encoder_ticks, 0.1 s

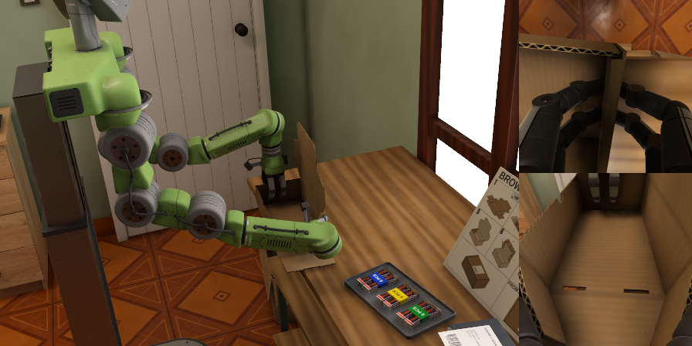R joints 17 -3 63 18 106 -124 25, 507 -95 811, 0 91 -41, 100 0 0, 126, tips 19 -87 138, 18 89 137, -18 82 142, -18 -81 142. L joints -10 -10 67 51 52 -137 -29, 508 123 813, 0 0 -100, 1 100 0, 5, tips 18 14 143, 18 -7 143, -18 -10 143, -18 11 143. Torso joints 649. Base. Camera 39 -1624 1842, 21 86 -46, 96 -28 -8
2236,2010,2765,2255,3250,640,2333,126,19,-87,138,18,89,137,-18,82,142,-18,-81,142,1935,1933,2810,2624,2636,490,1719,5,18,14,143,18,-7,143,-18,-10,143,-18,11,143,649,0,0,2048

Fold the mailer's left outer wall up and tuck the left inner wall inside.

2235,2014,2761,2253,3250,643,2332,126,19,-87,138,18,90,136,-18,82,141,-18,-82,141,1934,1940,2790,2624,2624,510,1708,0,18,7,140,18,-2,141,-18,-3,141,-18,-2,137,649,0,0,2048
